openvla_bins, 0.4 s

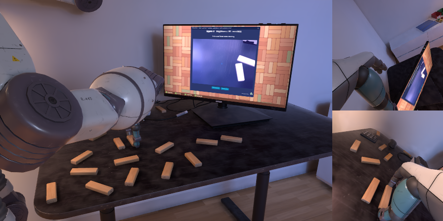R -121 98 969, 2 95 32, -40 -29 87, 45, tips 22 15 153, 21 106 155, 9 56 79. L 99 -541 1042, 1 95 32, -86 17 -47, 119, tips 21 14 152, 30 -130 154, 6 -130 154. Camera 424, -1 -95 -32

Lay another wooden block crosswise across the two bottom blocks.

128 129 128 128 128 128 100 128 120 129 127 137 128 128 128 128 128 128 128 128 128 128 255 128 128 128 128 128 128 128 128 128
